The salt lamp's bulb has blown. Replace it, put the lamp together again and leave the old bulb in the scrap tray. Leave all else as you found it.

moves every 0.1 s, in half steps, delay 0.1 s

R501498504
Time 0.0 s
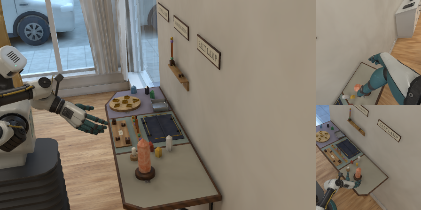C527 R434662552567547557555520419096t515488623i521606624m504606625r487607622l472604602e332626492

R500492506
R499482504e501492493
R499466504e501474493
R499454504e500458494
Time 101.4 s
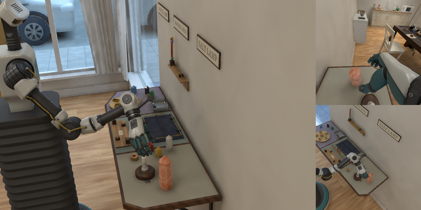C527 R482712574549587492483500401079t515500624i521594625m504593625r487594621l473594608e389705607

hold
R499498501
R506508497
R514522494
R525538488
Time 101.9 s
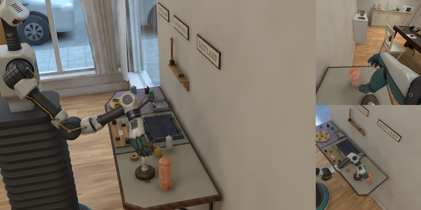C527 R483713573549587492484500401079t515500624i521594625m504593625r487594621l473594608e390705607

R535552484
R537560485
R534558491
R527544495
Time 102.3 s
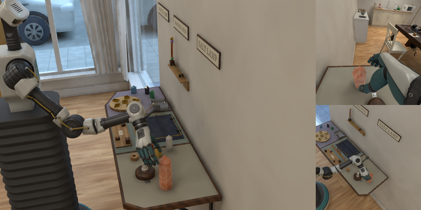C527 R490725570549587492484500401079t515500624i521594625m504593625r487594621l473594608e392703608

R518536498t500507500i500492500m500494500r500493500l500495502
R511526500t500513500i500486500m500488500r500487500l500488502
R510518501t500513500i500486500m500488500r500487500l500488501
R504506501t500512500i500487500m500488500r500488500l500489500
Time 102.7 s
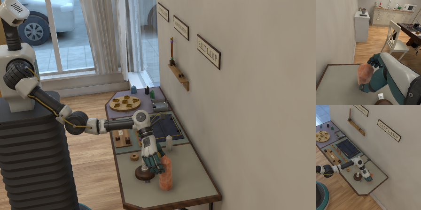C527 R495734569549587492484500401066t515506624i521586625m504587625r487587621l473588609e396700610

Rt500510500i500488500m500488500r500488500l500491499
Rt500499500i500500501m500496500r500494500l500496500
Rt501514498i500494499m500498499
R497494503t502531493i499486497m500495498
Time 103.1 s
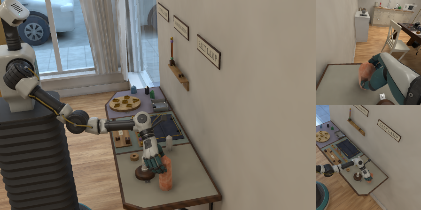C527 R496735568549587491484500401049t515513625i521577626m504577626r487573621l473575609e396699611

R499482501t503543487i499479495m501491497
R497464500t503540488m501490497
R499440499t505541486i500473493m501484496r500496500l500496500
R497422503
